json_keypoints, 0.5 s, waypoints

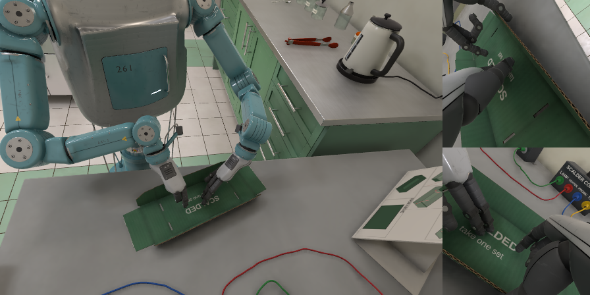R 470 -34 30, -3 16 -99, 100 -6 -4, 47, tips 14 5 124, 15 91 126, 6 44 74. L 519 128 8, 18 17 -97, -5 98 16, 27, tips 56 -104 75, 27 -140 101, 10 -151 104. Base. Camera 824 -227 695, -50 46 -74, 55 82 14
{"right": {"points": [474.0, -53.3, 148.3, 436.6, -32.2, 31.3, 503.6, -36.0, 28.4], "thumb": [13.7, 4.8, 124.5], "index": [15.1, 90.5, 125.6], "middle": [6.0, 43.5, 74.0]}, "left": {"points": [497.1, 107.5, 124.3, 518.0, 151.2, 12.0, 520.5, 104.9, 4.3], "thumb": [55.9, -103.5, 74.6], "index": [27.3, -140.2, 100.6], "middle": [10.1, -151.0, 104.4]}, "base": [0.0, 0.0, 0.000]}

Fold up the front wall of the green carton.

{"right": {"points": [505.7, -99.4, 142.4, 445.1, -60.7, 40.7, 508.7, -64.3, 23.0], "thumb": [18.8, 5.8, 123.5], "index": [15.1, 90.4, 125.7], "middle": [6.0, 43.6, 74.8]}, "left": {"points": [495.4, 103.7, 106.8, 514.4, 150.9, -3.1, 515.3, 119.4, -11.6], "thumb": [55.5, -103.5, 75.2], "index": [26.1, -142.7, 97.0], "middle": [20.2, -126.5, 121.7]}}
